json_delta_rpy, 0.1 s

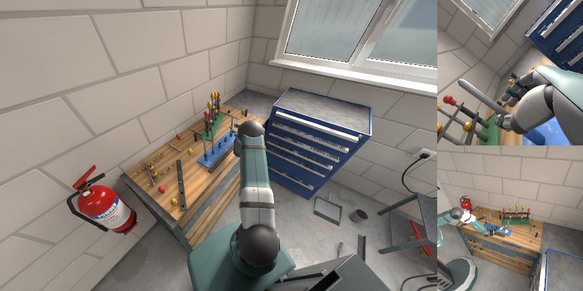R 732 -316 129, 99 16 1, 16 -99 -6, 25, tips 16 27 124, 24 66 125, 7 67 126. Base. Head -25 45. Camera 14 138 776, 64 -30 -71, -42 -91 0

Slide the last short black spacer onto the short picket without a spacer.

{"arm": {"position": {"x": -7.2, "y": 3.5, "z": 7.2}, "rotation": {"roll": -0.4, "pitch": 0.8, "yaw": 0.0}}}
